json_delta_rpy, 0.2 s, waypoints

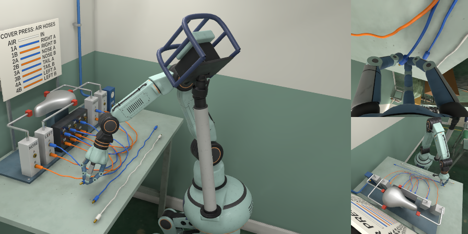R 375 349 68, 16 33 -93, -94 33 -5, 6, tips 0 -24 145, 1 1 145, -8 1 148. Base. Camera -206 1296 919, 23 -87 -44, -95 -30 10

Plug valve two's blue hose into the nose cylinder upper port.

{"arm": {"position": {"x": 17.1, "y": -0.7, "z": 26.2}, "rotation": {"roll": 0.2, "pitch": 0.1, "yaw": -9.1}, "grip": 0.14, "thumb": {"thumb_x": 0.0, "thumb_y": 16.5, "thumb_z": -7.3}, "index": {"index_x": -21.3, "index_y": -12.0, "index_z": -17.2}, "middle": {"middle_x": 28.1, "middle_y": -12.1, "middle_z": -21.1}}, "base": {"forward": 0.2, "left": 0.0, "turn_left": 0.0}}
